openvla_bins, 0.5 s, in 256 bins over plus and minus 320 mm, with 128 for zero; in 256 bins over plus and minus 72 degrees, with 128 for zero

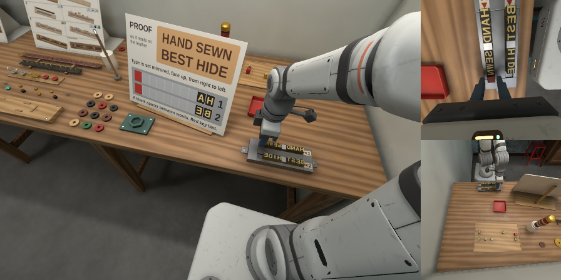R 169 -3 594, 0 56 83, -23 81 -54, 26. Base. Camera 541, 0 -56 -83

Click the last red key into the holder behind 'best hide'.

140 103 140 128 108 98 61 128 128 128
